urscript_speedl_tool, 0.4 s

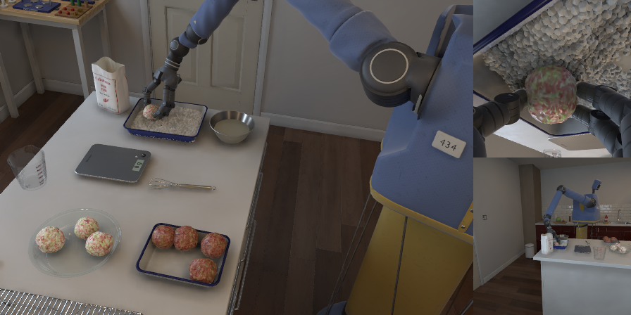R -272 940 1450, -38 84 -40, 74 1 -67, 51, tips 0 -37 176, 15 37 178, -15 36 178. Base. Camera 1890, 4 62 78, 100 -6 0

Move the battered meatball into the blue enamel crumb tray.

speedl(in_tool([0.014, -0.006, -0.009, 0.21, -0.49, 0.29]), a=5)
rq_move(194)
set_thumb([0.000, 0.000, 0.000])
set_index([0.000, 0.000, 0.000])
set_middle([0.000, 0.000, 0.000])
set_base([0.000, 0.000, 0.000])
